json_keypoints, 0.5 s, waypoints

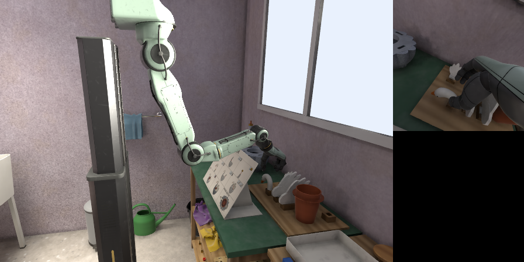R 666 129 162, 1 27 -96, 100 -4 0, 51, tips 20 21 149, 30 91 150, 8 91 150, -13 48 80. Base. Camera 35 -866 637, 21 95 -24, 98 -22 0
{"arm": {"points": [665.3, 96.6, 277.6, 630.6, 130.0, 162.1, 701.8, 127.3, 161.9], "thumb": [19.6, 20.7, 148.7], "index": [30.4, 91.2, 150.0], "middle": [7.9, 91.1, 150.1], "ring": [-13.4, 48.3, 80.0]}, "base": [0.0, 0.0, 0.000]}

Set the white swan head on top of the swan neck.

{"arm": {"points": [667.8, 90.5, 263.4, 628.4, 123.9, 149.2, 700.1, 121.9, 146.5], "thumb": [19.8, 20.7, 148.7], "index": [30.4, 91.6, 150.2], "middle": [7.9, 91.0, 150.2], "ring": [-13.4, 47.6, 80.0]}}
